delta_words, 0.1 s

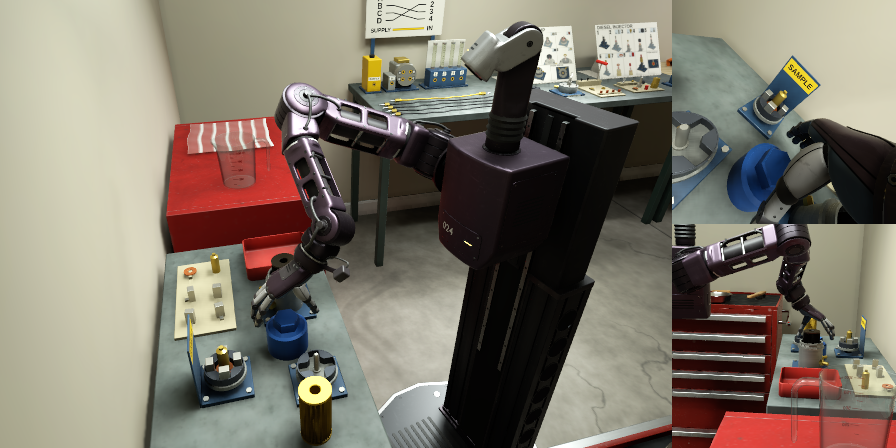R -94 625 671, 0 100 0, -96 0 -29, 81, tips 13 -17 100, 18 96 100, 3 96 102, -11 95 99, -23 89 85. Base. Camera 703, 0 53 85, 100 0 0

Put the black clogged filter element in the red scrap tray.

R up 55 away 1 tipaway 0 close 1t500501500i500500500m500500499r500500500l499503498
